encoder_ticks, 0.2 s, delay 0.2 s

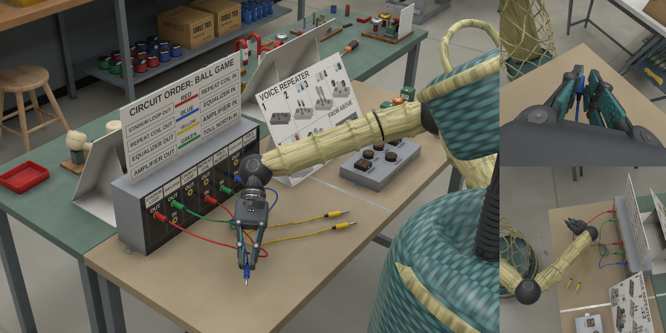R joints 90 41 72 99 -34 -67 83, 630 -29 90, -55 60 -58, 74 68 1, 14. Torso joints 686. Camera -275 743 1139, 63 -55 -55, -66 -75 0
3071,2517,2868,3173,1656,1285,2994,14,686

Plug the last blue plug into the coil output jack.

3096,2620,2852,3254,1653,1428,3097,0,686
